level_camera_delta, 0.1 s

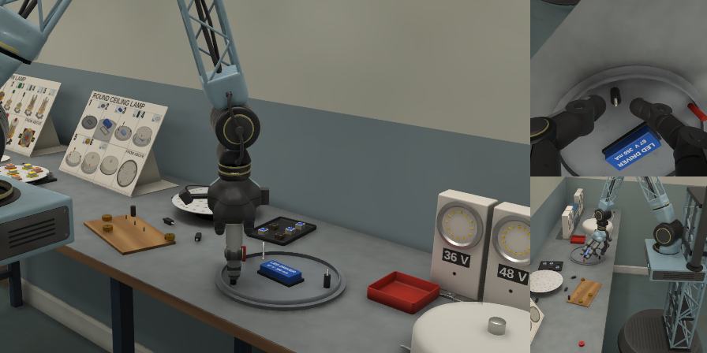R -48 513 1218, 1 100 8, -4 -8 100, 26, tips 0 -26 176, 30 123 159, 0 23 178, -30 123 158. Camera 570, 1 27 96, 100 -2 0

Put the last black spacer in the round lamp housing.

R489465516500498500499t500501500i500501500m500500500r500502498
